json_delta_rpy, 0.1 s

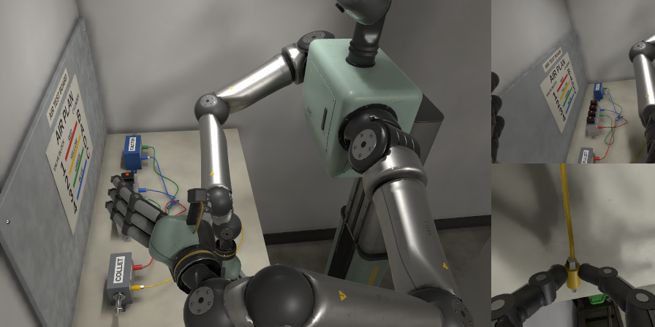R 391 193 925, 7 26 -96, -97 23 -1, 8, tips 0 -14 144, 23 83 142, 0 12 146, -23 86 142. L 510 360 1484, 28 -96 -10, -91 -23 -34, 126, tips 0 76 145, 23 -74 147, 0 -74 147, -23 -74 147. Base. Camera 472 839 1939, -15 -76 -63, -99 15 5

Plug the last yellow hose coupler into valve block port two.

{"right": {"position": {"x": 8.1, "y": -19.3, "z": 7.6}, "rotation": {"roll": 0.1, "pitch": 0.3, "yaw": -3.5}, "grip": 0.00, "index": {"index_x": 0.0, "index_y": -1.6, "index_z": 0.7}}, "left": {"position": {"x": 0.1, "y": -0.3, "z": 0.0}}}
